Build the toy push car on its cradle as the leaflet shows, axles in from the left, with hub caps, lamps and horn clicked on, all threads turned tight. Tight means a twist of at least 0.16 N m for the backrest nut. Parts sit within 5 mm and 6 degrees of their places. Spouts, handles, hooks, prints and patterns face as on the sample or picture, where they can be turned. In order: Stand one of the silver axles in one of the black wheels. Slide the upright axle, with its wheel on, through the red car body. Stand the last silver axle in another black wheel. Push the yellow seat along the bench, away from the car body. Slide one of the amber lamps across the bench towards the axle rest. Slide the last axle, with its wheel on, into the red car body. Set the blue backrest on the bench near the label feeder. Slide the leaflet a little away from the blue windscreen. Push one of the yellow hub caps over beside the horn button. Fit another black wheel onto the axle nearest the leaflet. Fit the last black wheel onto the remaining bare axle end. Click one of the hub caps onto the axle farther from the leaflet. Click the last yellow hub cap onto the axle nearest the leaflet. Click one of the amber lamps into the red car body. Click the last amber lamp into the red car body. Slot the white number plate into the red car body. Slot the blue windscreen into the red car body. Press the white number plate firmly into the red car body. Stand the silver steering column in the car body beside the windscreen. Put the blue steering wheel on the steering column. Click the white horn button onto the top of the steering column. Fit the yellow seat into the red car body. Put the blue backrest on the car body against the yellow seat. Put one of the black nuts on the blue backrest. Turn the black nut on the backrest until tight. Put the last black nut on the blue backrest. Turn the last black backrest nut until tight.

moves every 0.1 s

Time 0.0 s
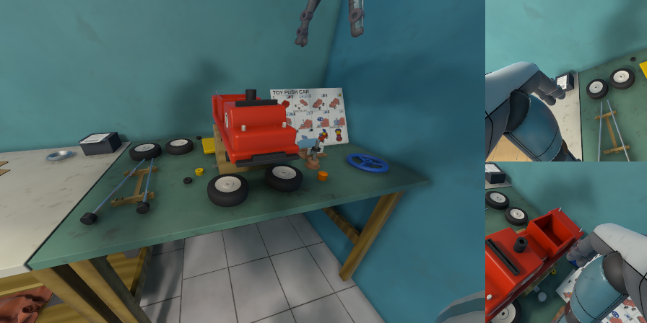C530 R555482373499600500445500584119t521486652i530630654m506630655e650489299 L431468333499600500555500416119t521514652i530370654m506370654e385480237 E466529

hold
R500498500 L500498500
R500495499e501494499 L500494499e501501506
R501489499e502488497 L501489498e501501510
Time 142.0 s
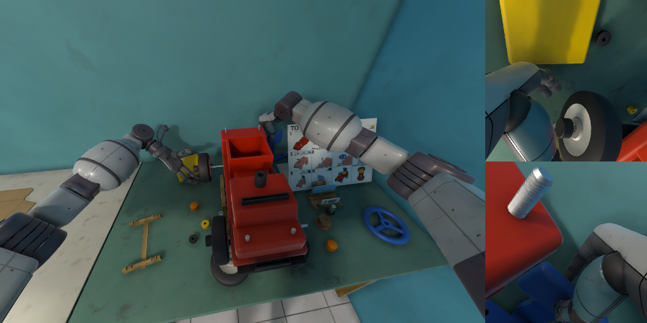C542 R539618437516597517447493585018t521531653i523584655m509555593e619579320 L453625381592500461500400500119t521528643i530356644m505356645e381596288 E491541

R511500506502498496500
R506500504
hold
hold
hold
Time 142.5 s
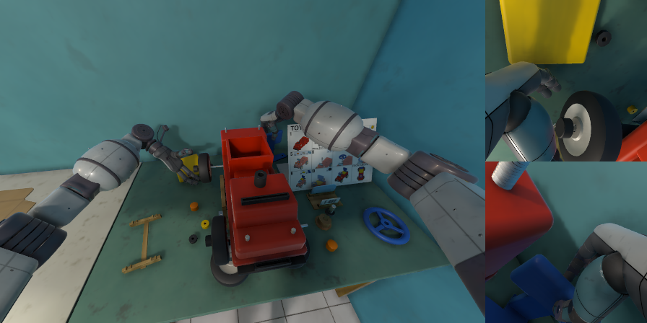C542 R541617439518596519446494584018t521531653i523584655m509555593e620579320 L453625381592500461500400500119t521528643i530356644m505356645e381596288 E491541

R501500499500502500500
R501500499500503500500
R501500499499503500500
R501500499
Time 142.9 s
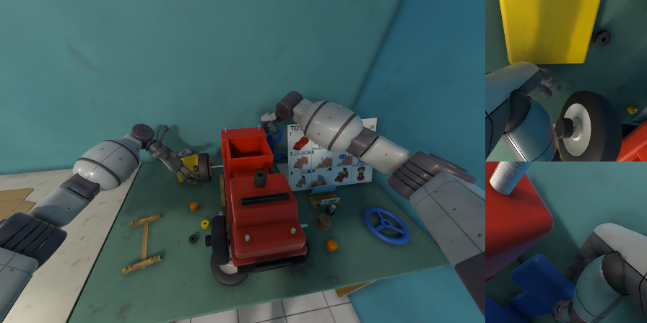C542 R541617438519597518449494586018t521531653i523584655m509555593e620579320 L453625381592500461500400500119t521528643i530356644m505356645e381596288 E491541

R500500499500501499500
hold
hold
hold
Rt500503500i500497500
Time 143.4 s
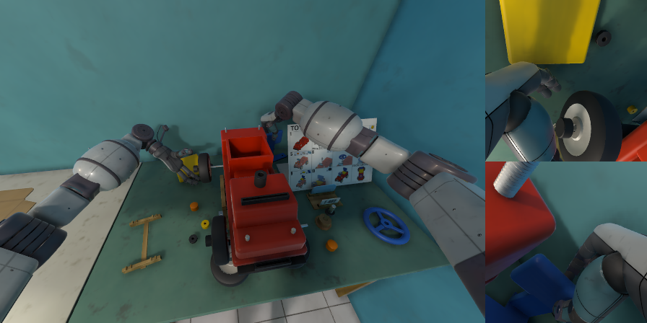C542 R541618438520596518449495586018t521531653i523584655m509555593e620579320 L453625381592500461500400500119t521528643i530356644m505356645e381596288 E491541

Rt501504500i501496500
Ri501496500
Rt500504500i500496500
Ri500496500
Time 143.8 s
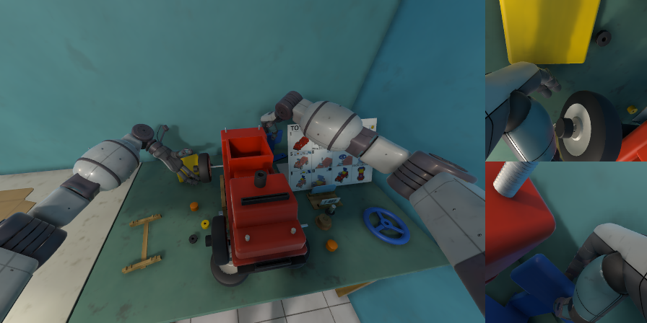C542 R541618438520596518449495586011t521536653i523579655m509555593e620579320 L453625381592500461500400500119t521528643i530356644m505356645e381596288 E491541

Rt500503500i500496500
Rt500503500i501496500
Rt500499500i500499500
Rt501512497i502488496m500500498
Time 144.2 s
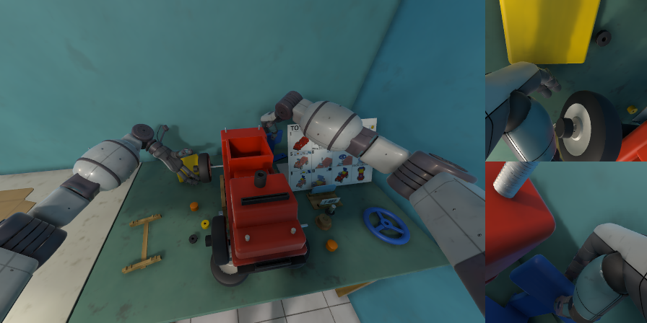C542 R541617438520596518449495586009t521536653i524577655m509555593e620579320 L453625381592500461500400500119t521528643i530356644m505356645e381596288 E491541

Rt503525492i504476491m500499496
Rt504534487i506469486
Rm500500496
Rt504533487i506469486m500500496
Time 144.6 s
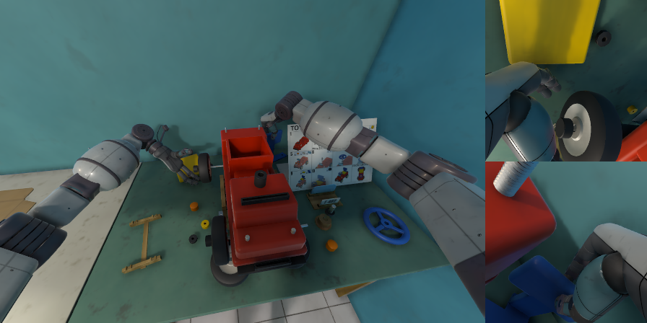C542 R541618438520596518449495586005t521539652i524575654m509554588e620579320 L453625381592500461500400500119t521528643i530356644m505356645e381596288 E491541

Rm500500496
Rm500500496
hold
Rm500500496
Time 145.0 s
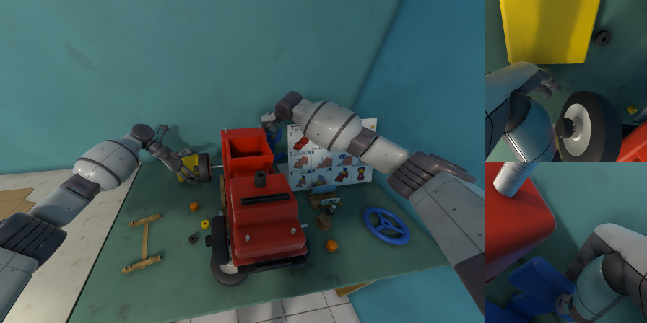C542 R541618438520596518449495586005t520539652i524575654m509554584e620579320 L453625381592500461500400500119t521528643i530356644m505356645e381596288 E491541

R500496500
R500490500500501500500m500500496
R500482500500503500500
R500476500500505500500e499488505
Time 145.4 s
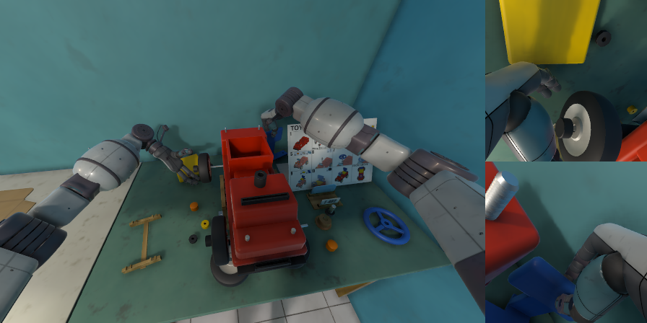C542 R541613438520596517452494587005t520539652i524575654m509554580e619578321 L453625381592500461500400500119t521528643i530356644m505356645e381596288 E491541

R499472501500507500500t506532488i506469487m500501498e498486506
R499471501500508500500
R499475500500508500500
R500481500500506500500
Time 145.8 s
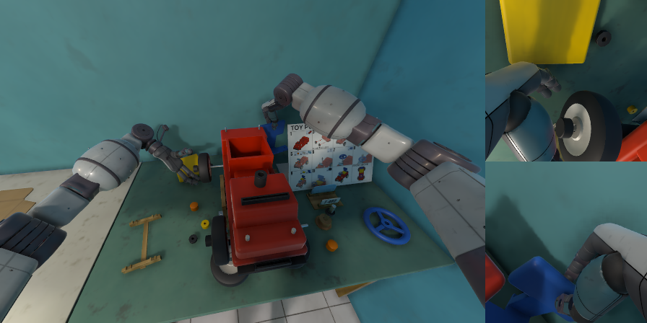C542 R541602438522596515462494592006t521539653i524575654m509555578e618572323 L453625381592500461500400500119t521528643i530356644m505356645e381596288 E491541

R500489500
R499494500500501500500
hold
R500500500
R500500500
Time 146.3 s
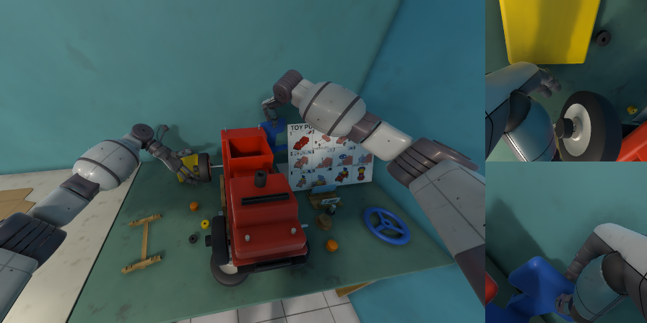C542 R541600438522596515463494593006t521539653i524575654m509555578e618571324 L453625381592500461500400500119t521528643i530356644m505356645e381596288 E491541

R500494500 L498497498502501501500
R500482500 L494493495504503503500
R500470500 L488487491508505505500
R499462499 L484483487511507507500
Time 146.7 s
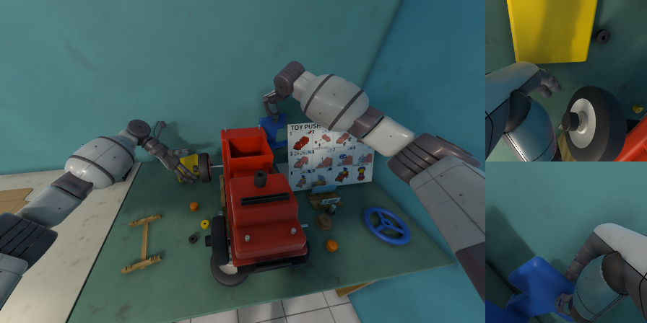C542 R541592438522597515463494593006t521539653i524575654m509555578e617569325 L450622378590508457505400492119t521528643i530356644m505356645e378594287 E491541

R499458500e497479506 L481480484513509509500
R499457500e496477507 L480479483513509510500
R501458500e496479506 L480479483513509510500
R501459500e495480506 L481479483513509509500
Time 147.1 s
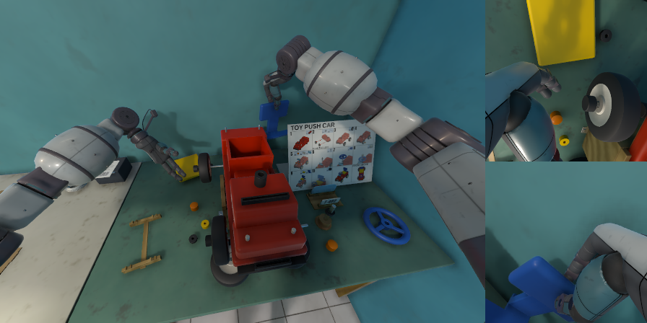C542 R541574438522596515463494593006t521539653i524575654m509555578e616561327 L441614371581530450517406472119t521528643i530356644m505356645e369588281 E491541

R500458501 L482479484513509509500
R499459500 L482480485513509509500
R499463497 L485484487510507507500
R501468493 L489489491507505505500
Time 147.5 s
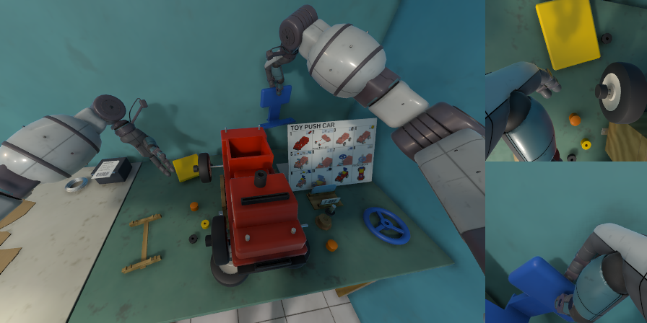C542 R541558437522596515463494593006t521539653i524575654m509555578e613553330 L434608365571547448523414454119t521528643i530356644m505356645e362581275 E491541

R503468487 L494494495504503503500
R504463479t506533487
R504458473e509480496
R504456471e510478495
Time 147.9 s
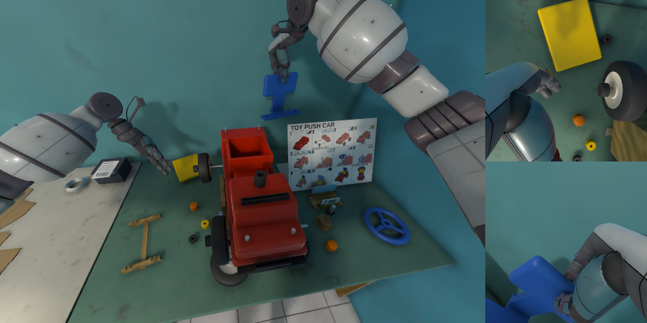C542 R543542428522596515463494593006t522539653i524575654m509555578e616547328 L433607365569550448524416451119t521528643i530356644m505356645e360580274 E491541

R504456471 L500499499e499496501
R503459473 L500500499
R502466478
R502477484
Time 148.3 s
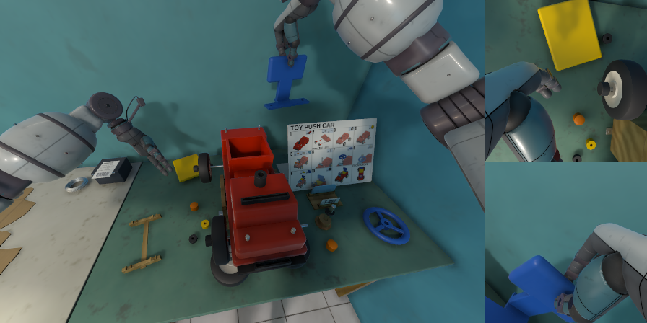C542 R544527417522596515463494593006t522539653i524575654m509555578e619539327 L433607365569550448524416451119t521528643i530356644m505356645e360579274 E491541

R502487492
R501494497
hold
hold
B499501500
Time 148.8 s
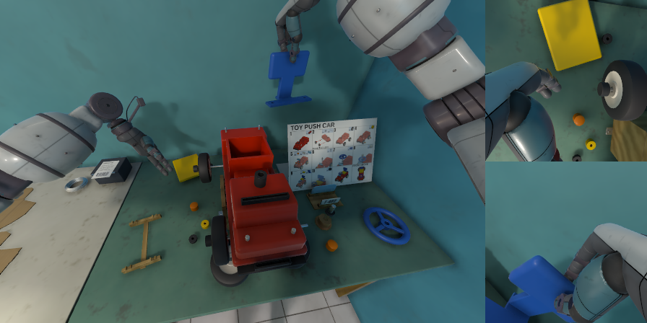C542 R545525416522596515463494593006t522539653i524575654m509555578e619538327 L433607365569550448524416452119t521528643i530356644m505356645e360579274 E491541

B495505500
B490510500
B484516500
B479521500
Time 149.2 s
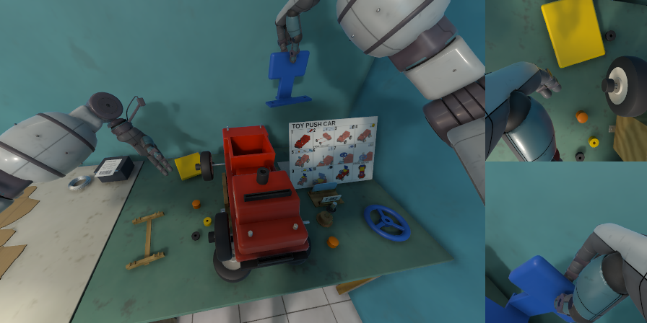C542 R545525416522597514463494593006t522539653i524575654m509555578e618537326 L433607364569550448524416452119t521528643i530356644m505356645e359579273 E491541

B475526499
B472530499
R499499499 B468533499
B466535500
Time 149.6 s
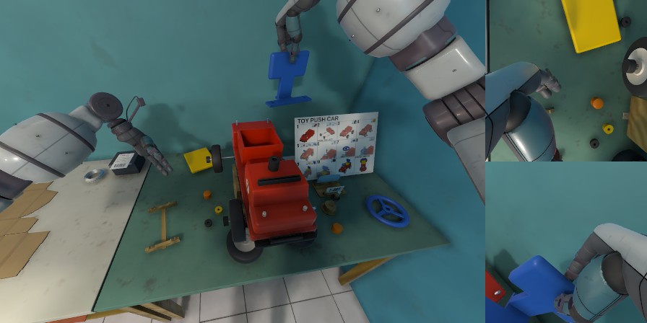C542 R545525416522596515463494593006t522539653i524575654m509555578e619537326 L433607364569550448524416452119t521528643i530356644m505356645e359579273 E491541

B464537500
B463538500
B463537499
B465536499
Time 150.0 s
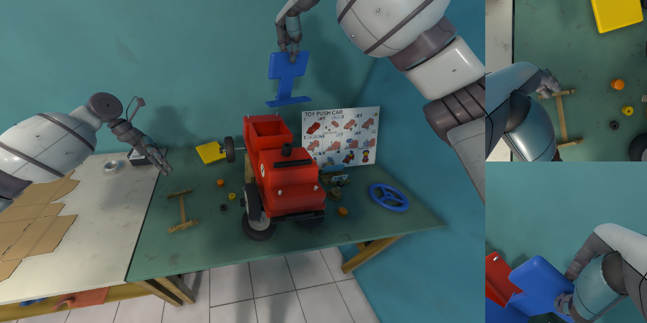C542 R544525416522596515463494593006t522539653i524575654m509555578e619538327 L433607365569550448524416451119t521528643i530356644m505356645e360579274 E491541

B466535499
B469533500
B472529500
B476525500
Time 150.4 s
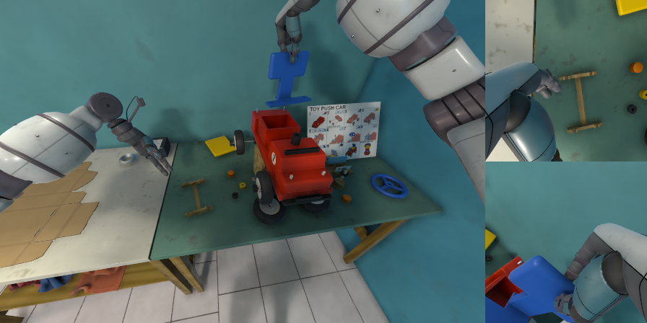C542 R544525416522596515463494593006t522539653i524575654m509555578e619538327 L433607365569550448524416451119t521528643i530356644m505356645e360579274 E491541

B479521499
B484516499
B490510500
hold
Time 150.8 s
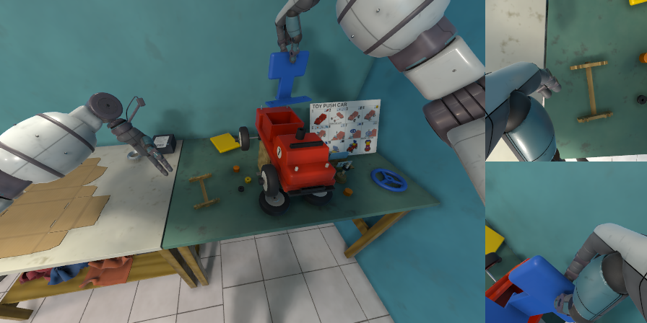C541 R544524416522596515463494593006t522539653i524575654m509555578e619538328 L433606365569550448524416451119t521528643i530356644m505356645e360579274 E491541

hold
hold
hold
hold
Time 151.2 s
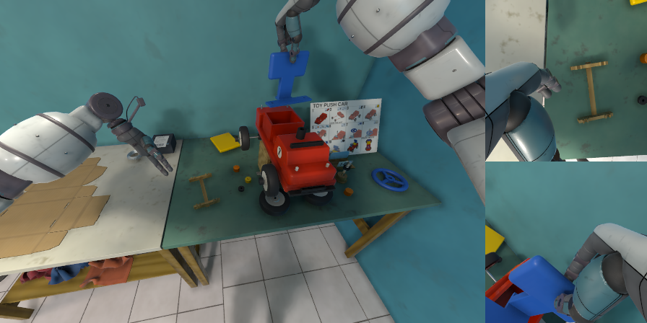C542 R545525416522596515463494593006t522539653i524575654m509555578e618537326 L433607364569550448524416452119t521528643i530356644m505356645e359579273 E491541

hold
hold
hold
hold
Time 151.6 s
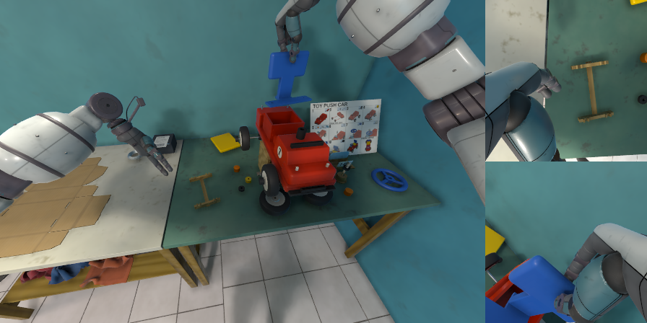C542 R544525416522596515463494593006t522539653i524575654m509555578e619537327 L433607365569550448524416451119t521528643i530356644m505356645e360579274 E491541

hold
hold
R488505500500498500500
R475512503499496499500
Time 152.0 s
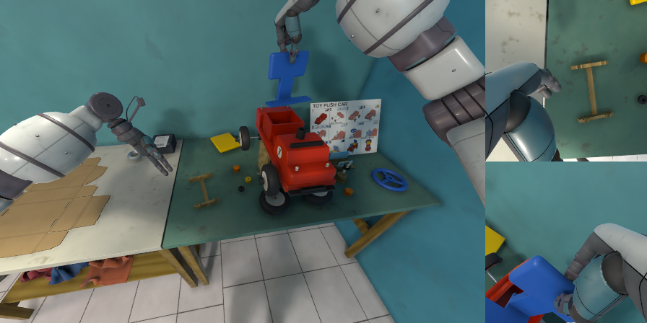C542 R543526416522596515462494592006t522539653i524575654m509555578e618538327 L433607365569550448524416451119t521528643i530356644m505356645e359579274 E491541

R461520505498495499500
R453522507499494499500
R448525507499493499500e471507514
R449526507499492499500e470507513
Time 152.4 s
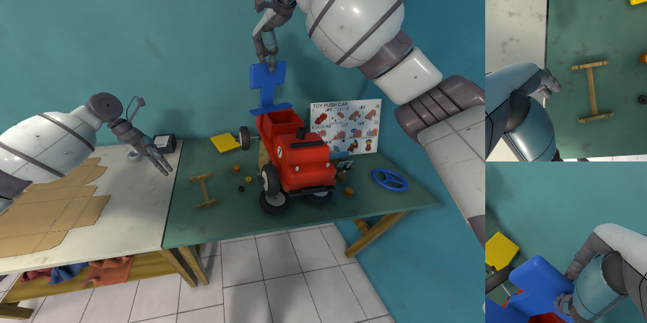C542 R525535418522596515454497589006t522539653i524575654m509555578e607541333 L433607364569550448524416452119t521528643i530356644m505356645e360579273 E491541

R450526507499492499500e468508513
R450527509499492499500e467508512
R450529510499492499500
R450527512499491499500
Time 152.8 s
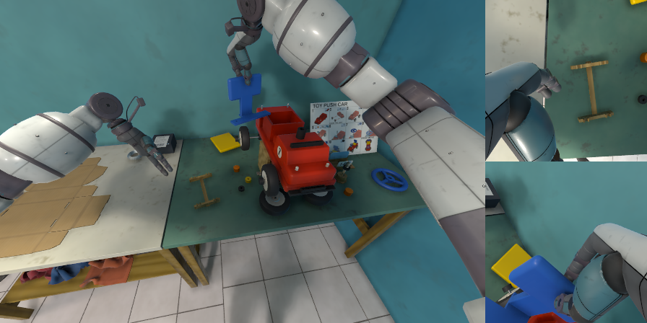C542 R503546422522596515444500583006t522539653i524575654m509555578e593544338 L433606365569550448524416451119t521528643i530356644m505356645e360579274 E491541

R452528513499491499500
R453529514499491500500
R454529515500491500500
R454531515500490500500
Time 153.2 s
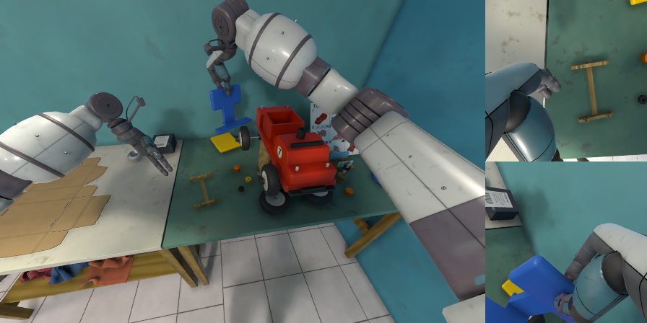C542 R483558428522596516434502575006t522539653i524575654m509555578e577549342 L433606365569550448524416451119t521528643i530356644m505356645e360579274 E491541

R455532515500489500500e464508503
R455533515500488500500
R456532514501488500500
R456534512501487501500
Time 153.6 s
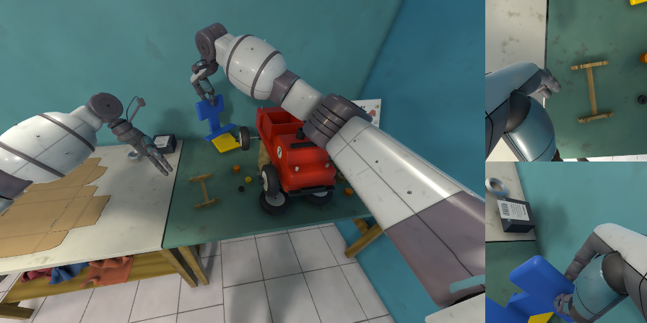C542 R466571434520596518424504565006t522539653i524575654m509555578e560553343 L433607365569550448524416451119t521528643i530356644m505356645e360579274 E491541

R457535511502486501500
R458536510502486501500
R459538508502486502500
R460540506502485503500
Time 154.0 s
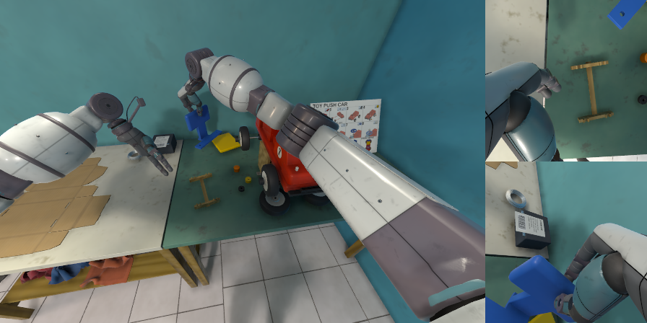C542 R446588440514596523411502546006t522539653i524575654m509555578e542558341 L433607365569550448524416451119t521528643i530356644m505356645e360579274 E491541

R462542503502485504500
R464542500502486504500e469510492
R470542499501488504500e476503493
R478537499501490504500e481501495
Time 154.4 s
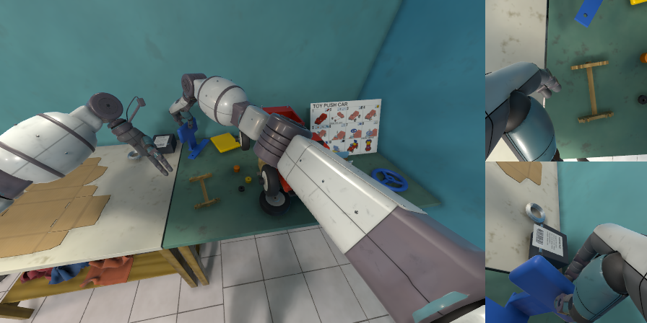C542 R430606440504596526404497527006t522539653i524575654m509555578e528562338 L433607365569550448524416451119t521528643i530356644m505356645e360579274 E491541

R489530500501494503500e489502497
R497521500e497502499
R501511500e501501500
R501504500
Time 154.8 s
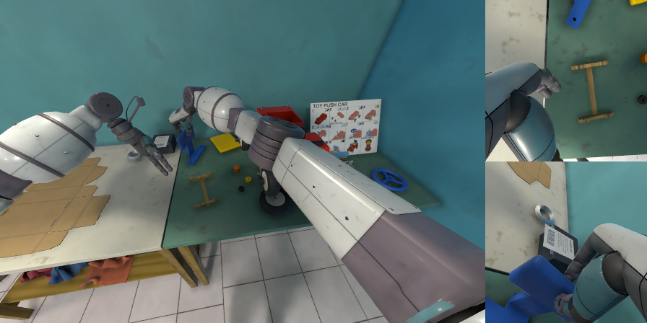C542 R427615440501596527403495522006t522539653i524575654m509555578e525563337 L433607365569550448524416451119t521528643i530356644m505356645e360579274 E491541

hold
hold
hold
R500501500
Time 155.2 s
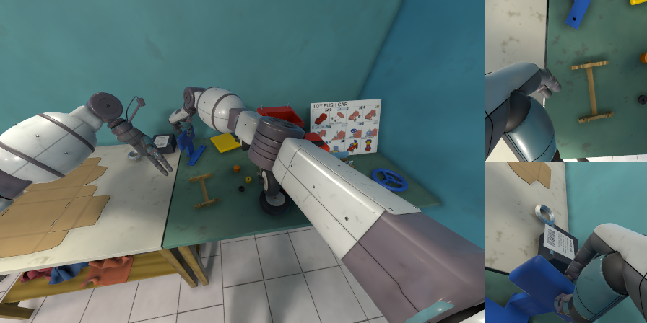C542 R427616440500596527403494522006t522539653i524575654m509555578e525563337 L433607365569550448524416451119t521528643i530356644m505356645e360579274 E491541

R501503500
R500503500e501498500
R500503500e502495501
R500502500e502496501
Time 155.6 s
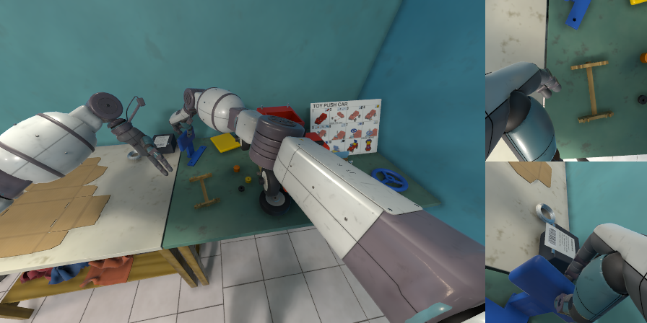C542 R427617440501596527403494522006t521539653i524575654m509555578e525562337 L433607365569550448524416451119t521528643i530356644m505356645e360579274 E491541

Re501498501
R500499500
hold
hold
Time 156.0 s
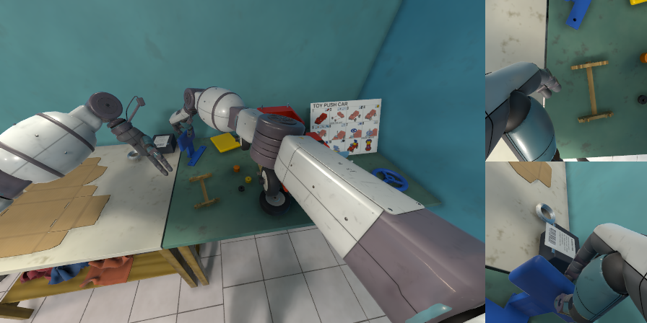C542 R427617440501596527403494522006t521539653i524575654m509555578e525561337 L433606364569550448524416451119t521528643i530356644m505356645e360579274 E491541

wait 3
R500500500
R500501500
R500502500
R500499500
hold
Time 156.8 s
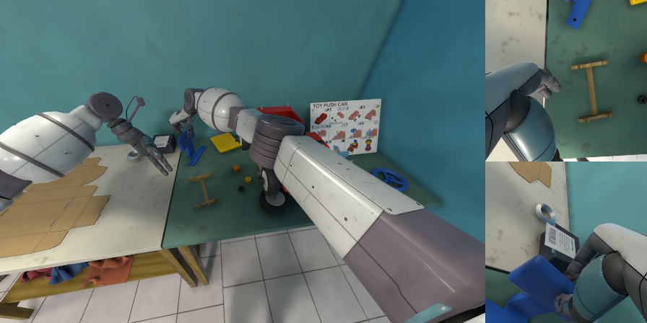C542 R427617440501596527403494522006t521539653i524575654m509555578e525561337 L433606365569550448524416451119t521528643i530356644m505356645e360579274 E491541

hold
R500500500
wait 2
Rt504522493i503480493
R500500500t501505499i501495499
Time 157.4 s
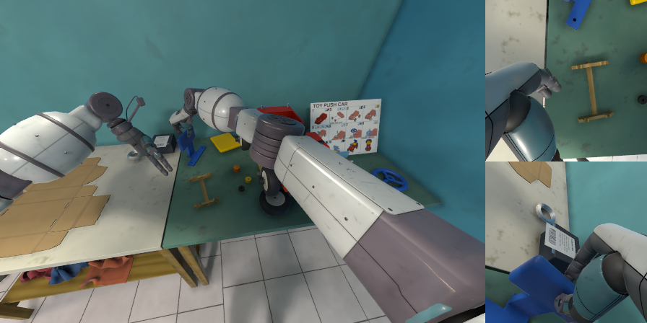C542 R427617440501596527403494522006t521539653i524575654m509555578e525561337 L433606365569550448524416451119t521528643i530356644m505356645e360579274 E491541

Rt500499500i500501500
hold
Rt500500499
Rt500500499i500500499
Rt500497500i499503500
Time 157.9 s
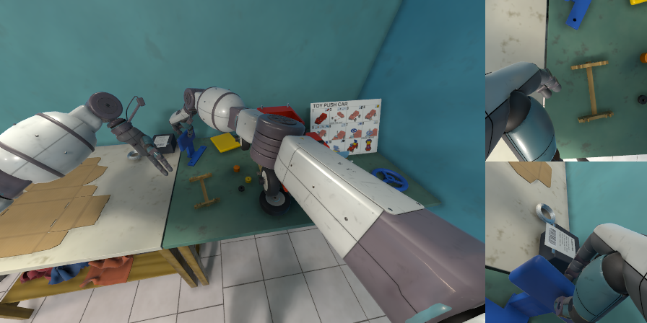C542 R427617440501596527403494522010t521536652i524577654m509555578e525561337 L433606365569550448524416451119t521528643i530356644m505356645e360579274 E491541

Rt501493500i499508500m500499505
Rt500491500i498511500m500499507
Rt500494500i499508500m499501509
Rm499500508
